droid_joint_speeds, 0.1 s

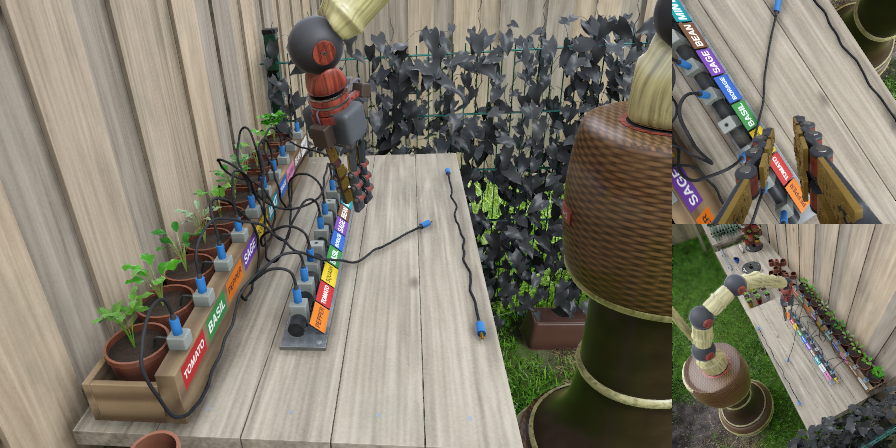R joints -19 23 45 63 -11 61 -34, 618 152 189, -13 -22 -97, -85 52 0, 22. Torso joints 314. Base. Camera 524 1026 579, 13 -88 -45, -99 -11 -7

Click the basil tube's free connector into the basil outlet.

[0.39, -0.21, 0.14, 0.25, 0.44, -0.17, 1.09, 0.83, 0.000, 0.000, 0.000, 0.00]
